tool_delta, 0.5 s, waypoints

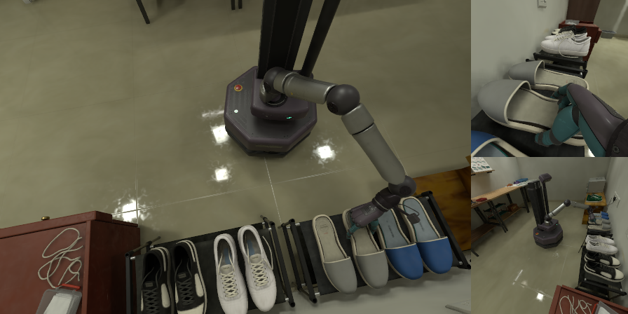R 443 915 36, 11 83 -54, -98 1 -18, 53, tips 15 1 125, 15 92 125, 6 45 62, -10 43 56, -22 42 51. Base. Camera 1308, -3 93 36, 100 3 0

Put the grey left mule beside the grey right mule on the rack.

R495500508499500500508t499494500i500506500m500500500r500499500l501498501
